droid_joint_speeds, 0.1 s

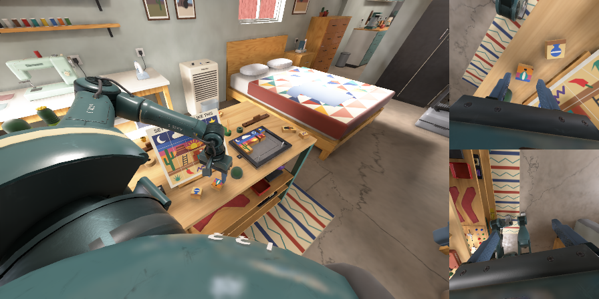R joints 114 57 -93 123 -70 97 -114, 354 -216 320, 0 0 -100, 0 -100 0, 110. L joints 90 71 -116 122 -104 68 -114, 344 302 77, 0 -1 -100, -20 98 -1, 54. Torso joints 414. Base. Head 40 44. Camera 90 53 566, 56 46 -69, 64 -77 0

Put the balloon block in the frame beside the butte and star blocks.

[0.05, 0.03, 0.03, 0.10, 0.04, 0.01, 0.08, 0.00, 0.02, 0.08, 0.00, 0.10, -0.05, 0.01, 0.03, 0.51, 0.000, 0.014, -0.003, 0.00, 0.00, 0.00]
